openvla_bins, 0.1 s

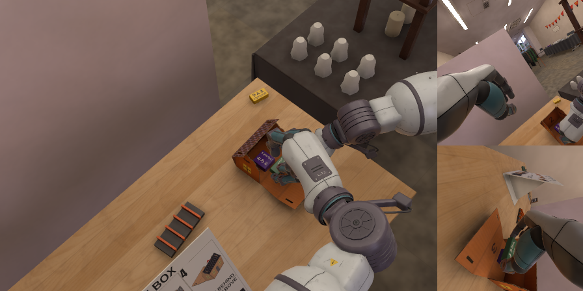R 183 55 1253, -38 8 92, -67 67 -33, 42, tips 21 15 153, 21 101 155, 9 55 78. L 131 22 870, -20 2 98, 44 90 8, 16, tips 21 -40 154, 30 -76 154, 6 -76 155. Base. Camera 1192, -8 -50 -86

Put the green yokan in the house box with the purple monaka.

126 130 135 128 128 127 58 128 128 128 128 128 128 128 128 128 128 128 128 128 128 128 34 128 128 128 128 128 128 128 128 128 128 128 128
